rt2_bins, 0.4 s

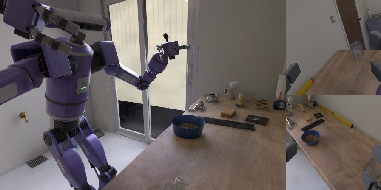R 382 -278 468, 68 54 -50, 54 -83 -15, 128. L 527 212 425, 44 -89 -7, -89 -43 -14, 128. Camera 740 -631 424, -43 87 -26, 90 43 -5

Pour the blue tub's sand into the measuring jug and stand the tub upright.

0 181 143 91 135 143 144 0 128 128 128 128 128 128 0
